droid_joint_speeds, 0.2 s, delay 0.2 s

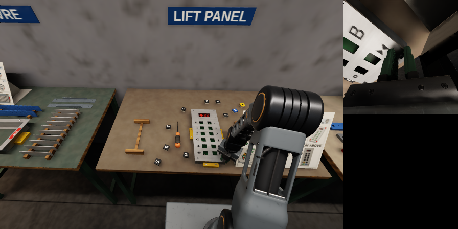R joints 14 32 125 1 22 19, 410 -88 52, 1 0 -100, -57 -82 -1, 15. Torso joints 579. Base. Camera 21 170 758, 70 3 -72, 4 -100 0

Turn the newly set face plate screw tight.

[0.01, 0.00, -0.01, 0.05, 0.01, -1.51, 1.00, 0.000, 0.000, 0.000, 0.00]
